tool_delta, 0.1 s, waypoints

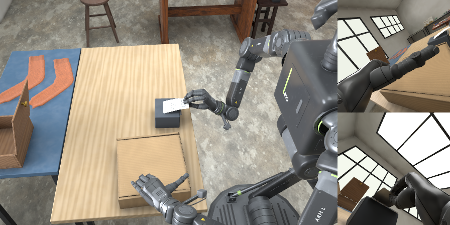R 78 986 993, -100 9 -3, -9 -100 0, 0, tips 15 41 124, 20 52 125, 4 52 125, -13 49 121, -28 49 110. L -62 982 565, -30 83 46, 57 54 -61, 44, tips 123 -19 41, 21 -77 125, 4 -78 125, -13 -78 121, -29 -103 103. Base. Camera 1088, 0 73 69, 100 0 0

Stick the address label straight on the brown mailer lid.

R500504500500500500500t501512496i500493497m500496498r501499499l500501500 L500500499501501499501t500500500i500500501m500500500r500500500l501498500 B500500500
